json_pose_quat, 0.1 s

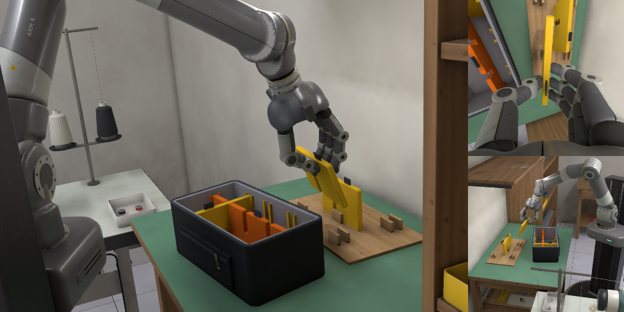R 367 -473 211, 25 -29 -92, 40 -84 37, 6, tips 0 -16 175, 30 13 178, 0 13 178, -30 13 178. Base. Camera -679 -479 559, 94 16 -30, 14 -99 -10
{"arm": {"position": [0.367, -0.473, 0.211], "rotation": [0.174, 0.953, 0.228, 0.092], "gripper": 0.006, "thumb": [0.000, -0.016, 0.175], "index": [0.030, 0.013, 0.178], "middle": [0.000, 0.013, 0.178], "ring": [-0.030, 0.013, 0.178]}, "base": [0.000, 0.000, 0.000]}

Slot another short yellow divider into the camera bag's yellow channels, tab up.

{"arm": {"position": [0.354, -0.448, 0.221], "rotation": [0.197, 0.963, 0.165, 0.081], "gripper": 0.000, "thumb": [0.000, 0.013, 0.160], "index": [0.030, -0.001, 0.171], "middle": [0.000, -0.001, 0.172], "ring": [-0.030, -0.002, 0.172]}}
